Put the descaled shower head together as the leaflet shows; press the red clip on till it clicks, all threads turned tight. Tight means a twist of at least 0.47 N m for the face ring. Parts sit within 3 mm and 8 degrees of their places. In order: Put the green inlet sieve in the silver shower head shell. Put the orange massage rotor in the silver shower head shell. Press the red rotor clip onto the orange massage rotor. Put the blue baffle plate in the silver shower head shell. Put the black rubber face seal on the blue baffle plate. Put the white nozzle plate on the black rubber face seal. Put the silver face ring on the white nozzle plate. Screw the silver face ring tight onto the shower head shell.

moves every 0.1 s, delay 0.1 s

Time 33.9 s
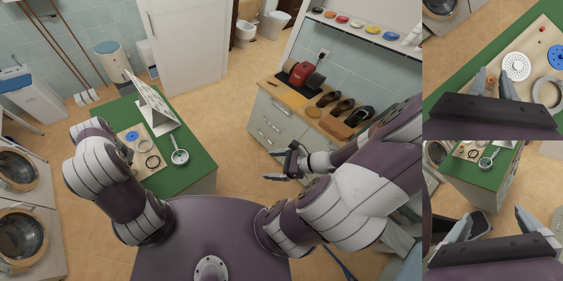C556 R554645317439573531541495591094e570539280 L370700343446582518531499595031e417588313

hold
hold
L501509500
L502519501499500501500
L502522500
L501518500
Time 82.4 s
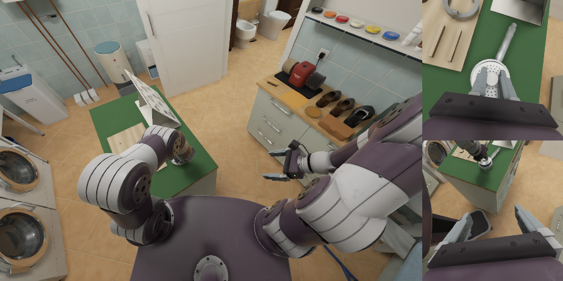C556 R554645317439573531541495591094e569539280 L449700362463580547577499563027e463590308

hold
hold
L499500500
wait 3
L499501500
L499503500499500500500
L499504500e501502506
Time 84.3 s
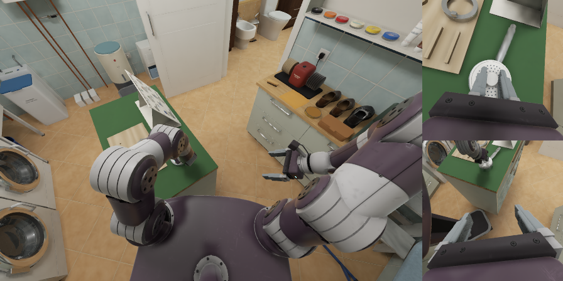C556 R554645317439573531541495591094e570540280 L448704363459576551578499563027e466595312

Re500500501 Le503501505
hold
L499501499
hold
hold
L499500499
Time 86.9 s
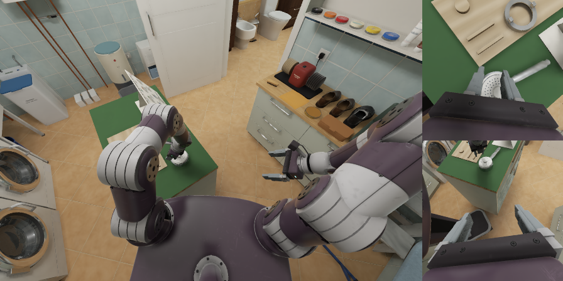C556 R554645317439573531541495591094e570540280 L436698356453588507513499599038e460584324

L480502499500484492500
L478502502500484491500
L476502505500484490500
L473503508501485490500
L471503512502485491500
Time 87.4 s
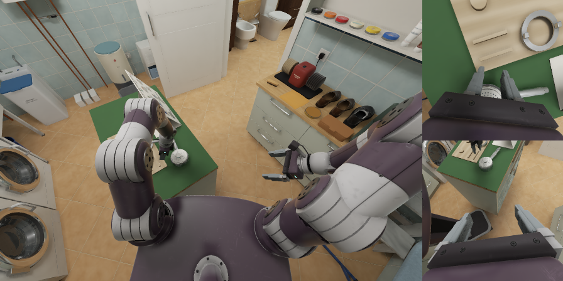C556 R554645317439573531541495591094e570540280 L424699359469595495484500599038e446583329

L468503516503485490500
L465503520503485490500
L462503524504486490500
L461503527505486490506
L461503529505486491500
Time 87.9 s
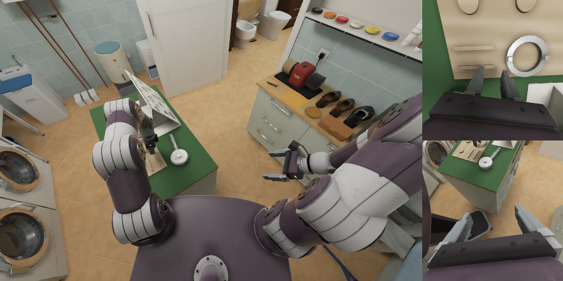C556 R554645317439573531541495591094e570540280 L405702370489599495458500591044e427590333

L462502529505487492500
L469502524505490493500
L478501517504493495500
L489500508
L497499502501499500503
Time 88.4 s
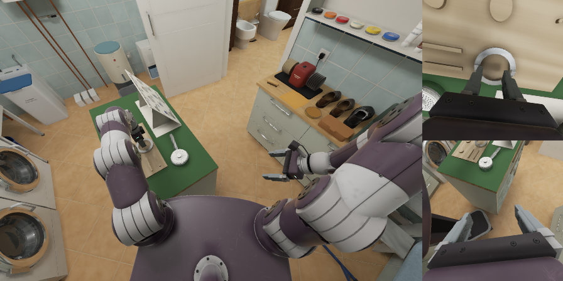C557 R554645317439573531541495591094e570540280 L391703381501600500444501583044e417602333

hold
hold
hold
hold
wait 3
L502498499
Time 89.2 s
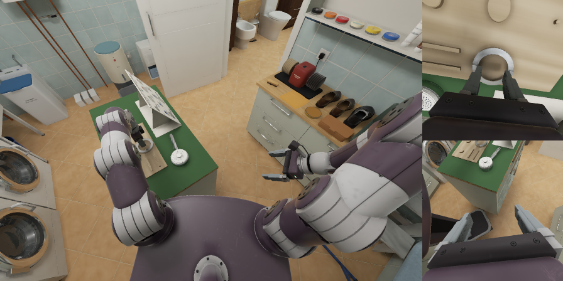C557 R554645317439573531541495591094e570540280 L391703381500600500444500583047e416602333

hold
hold
hold
L501507501
L502514502500501500500
L502516502
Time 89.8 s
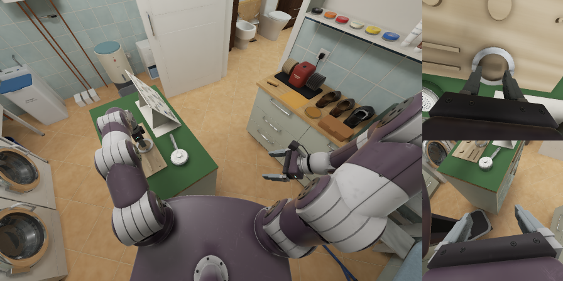C556 R554645317439573531541495591094e570540280 L391706382500600500444500583047e417606334

L501514500
L500508499
L500502499500500500522
hold
hold
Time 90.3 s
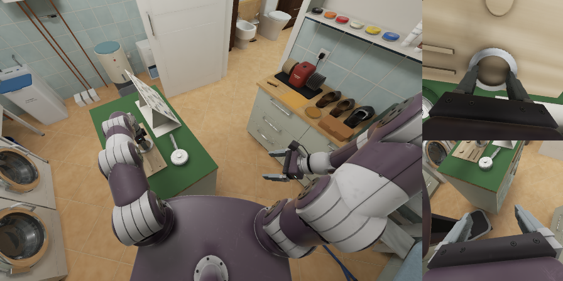C557 R554645317439573531541495591094e570540280 L391710382500600500444501583061e417610334

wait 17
L501495499500499500500
L501491499500496500500
L500489499500490501500
L500489499500485501500
L501489499500482500500
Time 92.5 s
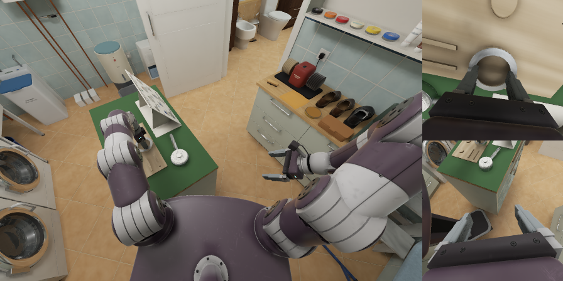C557 R554645317439573531541495591094e570540280 L391706382500600500434500575061e417606334

L501488499500481500500
L503488498500481500500
L505486497500482500500
L505485497500482500500
L506485497500482500500
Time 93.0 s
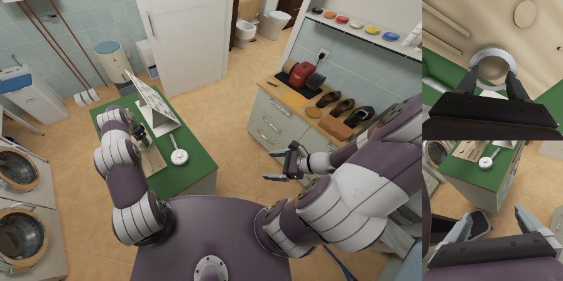C557 R554645317439573531541495591094e570540280 L393700382500600500412500548061e418599333

L507487496500481499500
L508488496500481499500
L511492495499482500500
L515496493499482500500
L517497493500481500500
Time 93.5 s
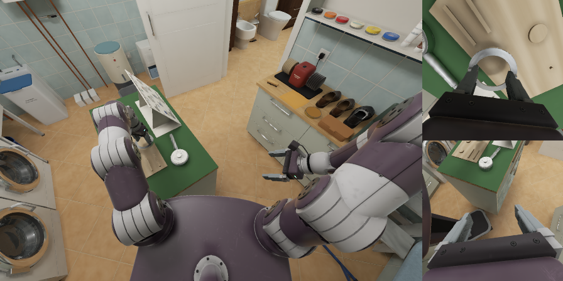C557 R554645317439573531541495591094e570540280 L398696380500600500401500515061e421592333

L517497493500481500500
L517498492500482500500
L517498493500482500500
L517499493500482500500
L517499492499482499500
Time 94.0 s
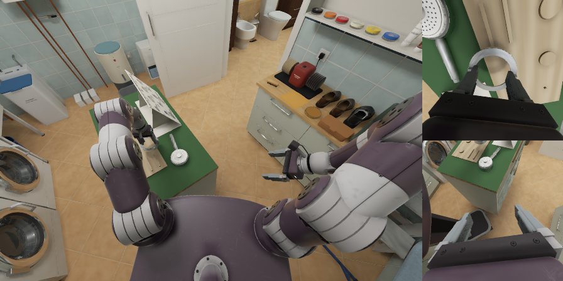C556 R554645317439573531541495591094e570540280 L407695376500600501402500480061e425587332

L517499493500482499500
L517499493500481500500
L516499492500481500500
L517499492500482500500
L517500492500482500500
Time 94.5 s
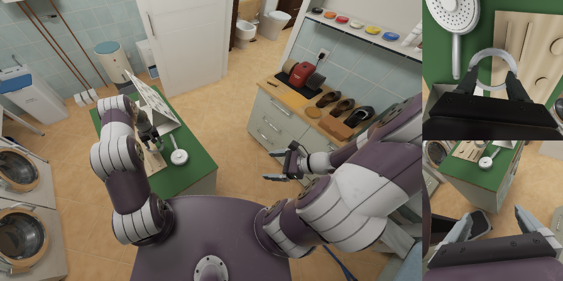C556 R554645317439573531541495591094e570540280 L416695373500600501414501448061e430583331

L517499493500482500500
L517499493499481499500
L516499493500481500500
L517500493500482500500
L516499493500482500500
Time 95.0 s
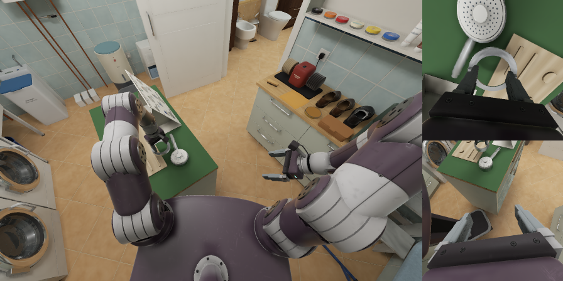C556 R554645317439573531541495591094e570540280 L425695370500600501437501422061e435581331

L517499492500482500500
L517499492500482500500
L517499493500481499500
L516500493500481499500
L516500493500482500500
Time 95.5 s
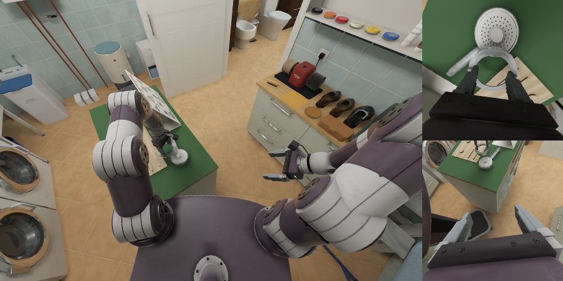C556 R554645317439573531541495591094e570540280 L434696366500600501467501405061e440579330

L515499493500482500500
L516499493500482500500
L516499493500481500500
L515499493500481500500
L514499493500482500500
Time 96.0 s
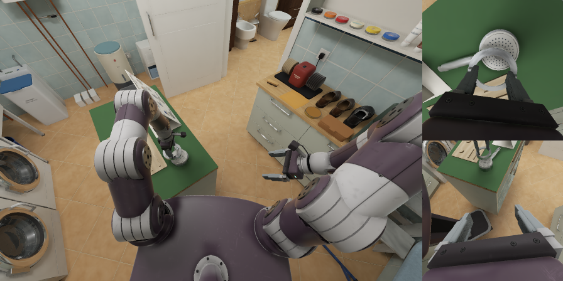C556 R554645317439573531541495591094e570540280 L442696363500600501502501400061e446577330

L513500495500482500500
L510500495500482500500
L508499495500482500500
L508499496500481500500
L508499496500482499500
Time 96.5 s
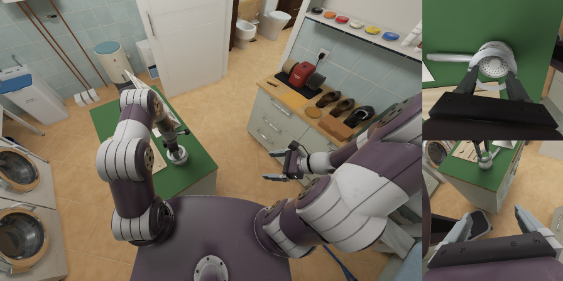C556 R554645317439573531541495591094e570540280 L448696361499600501536501407061e450576329

L507499496500483499500
L504499498500489500500
hold
hold
hold
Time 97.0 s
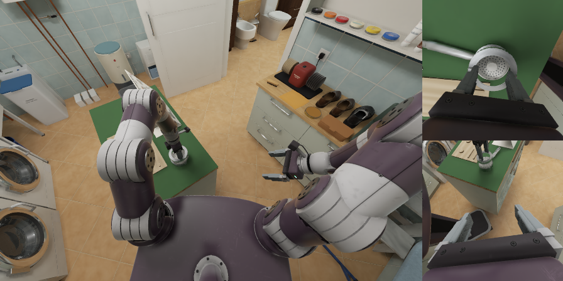C556 R554645317439573531541495591094e570540280 L450696360500600501550501413061e451576329

hold
hold
L499500498
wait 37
L500499500
L501499500 B500499502
L502499500500501500500 B501499504
L503499499 B501499505
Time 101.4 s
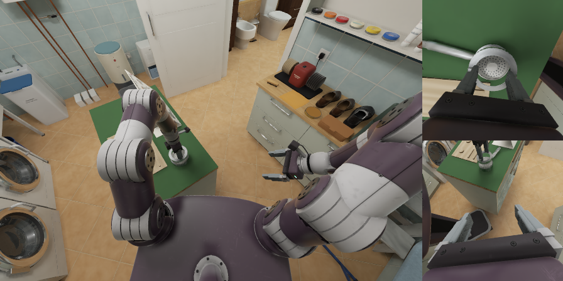C556 R554645317439573531541495591094e570540280 L450696360500600500550501413061e451576329

L503499500500501500500 B501498506
L503499500500502500500 B501498507
L504499500 B502498509
L505499501500502500500 B502497510
L506499501500502500500 B502497511
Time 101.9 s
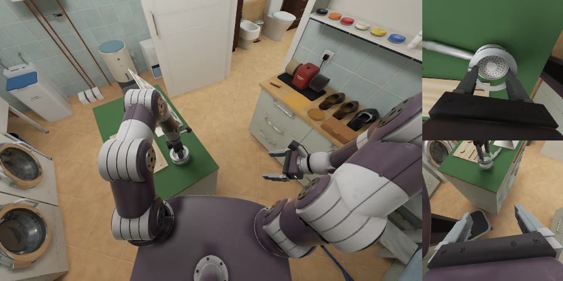C556 R554645317439573531541495591094e570540280 L452696361500600500548500412061e452576330

L507499501500503500500 B503497513
L507499501500503500500 B503497514
L507499501500503500500 B503496515
L508499501501503499500 B503496516
L509499501501503499500 B503496517
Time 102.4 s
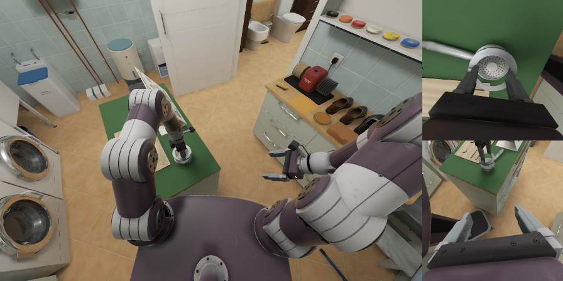C556 R554645317439573531541495591094e570540280 L456696362499600500543500410061e455576329

L509499501500503500500 B503495518
L509499501500504500500 B504495519
L510500501500504500500 B504495520
L511500501500504500500 B504495521
L511499501500504500500 B504495521
